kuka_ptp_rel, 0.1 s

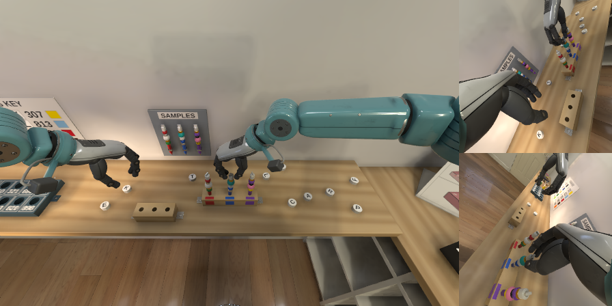R joints 99 28 -104 101 93 -41 -5, 454 -4 142, 1 -1 -100, 24 97 -1, 17, tips 15 31 125, 24 63 125, 6 63 126. L joints 108 80 -104 131 78 -52 20, 410 264 188, 0 0 -100, -82 58 0, 30, tips 15 -24 125, 24 -69 125, 6 -69 125. Torso joints 349. Base. Head 0 45. Camera 135 0 547, 71 0 -71, 0 -100 0

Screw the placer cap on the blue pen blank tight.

R: PTP_REL {A1 -2.25, A2 -1.65, A3 3.14, A4 -4.91, A5 6.30, A6 -5.66, A7 -13.71}
R: GRIP(18.1)
L: PTP_REL {A1 0.02, A2 -0.02, A3 0.01, A4 -0.03, A5 0.05, A6 -0.02, A7 -0.03}
L: GRIP(30.5)
